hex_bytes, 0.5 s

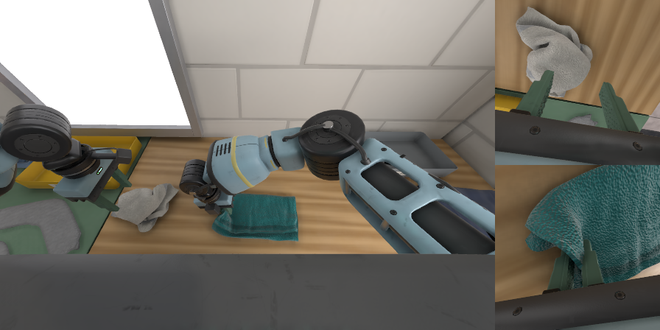R -72 546 226, 27 96 -2, 96 -27 -8, 10. L -332 385 202, 0 100 -1, -2 -1 -100, 59. Base. Head 0 52. Camera 1373, 0 79 62, 100 0 0

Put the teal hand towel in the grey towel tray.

822A725D87D97F37F3F31800800800800800800767800800800800800
